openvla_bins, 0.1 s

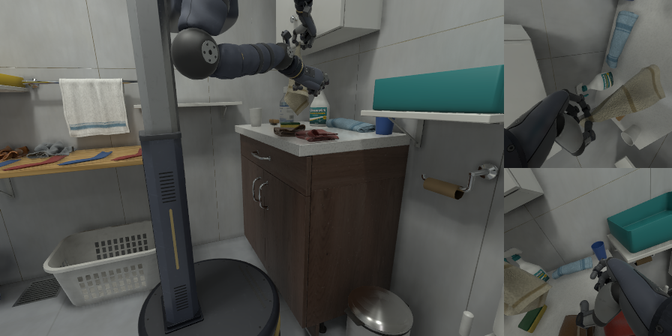R 207 -283 898, 10 29 95, 99 -1 -11, 29, tips 16 16 107, 16 77 108, 7 43 74, -10 41 66, -22 39 60. L 194 -517 1060, -42 46 78, -91 -19 -37, 0, tips 18 -38 107, 22 -54 107, 6 -45 63, -10 -43 56, -22 -42 51. Base. Camera 1000, -3 -97 -26

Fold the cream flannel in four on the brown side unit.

128 128 128 128 128 128 76 128 128 128 128 128 128 128 128 128 128 128 128 128 128 128 128 128 128 128 128 128 0 128 128 128 128 128 128 128 128 128 128 128 128 128 128 128 128 128 128
